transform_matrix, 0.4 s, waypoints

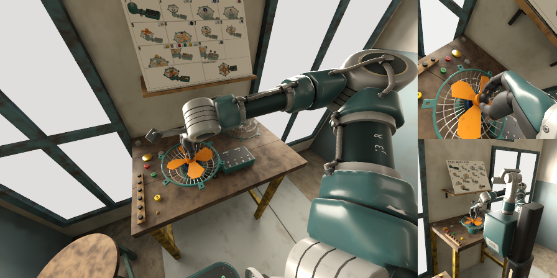R 410 -83 142, 0 1 -100, 100 3 0, 20, tips 15 28 124, 24 63 125, 6 63 125, -10 42 56, -22 42 51. Base. Head -21 43. Camera 68 -33 499, 71 -26 -66, -36 -93 -2
matrix: -0.029 1.000 -0.004 0.410 1.000 0.029 0.011 -0.083 0.011 -0.003 -1.000 0.142; gripper: 0.020; thumb: 0.015 0.028 0.124; index: 0.024 0.063 0.125; middle: 0.006 0.063 0.125; ring: -0.010 0.042 0.056; little: -0.022 0.042 0.051
base: 0.000 0.000 0.000
head: -0.364 0.759

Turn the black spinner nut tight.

matrix: 0.772 0.635 0.006 0.412 0.635 -0.772 0.001 -0.086 0.005 0.003 -1.000 0.142; gripper: 0.005; thumb: 0.017 0.040 0.121; index: 0.023 0.058 0.124; middle: 0.006 0.058 0.123; little: -0.021 0.041 0.051
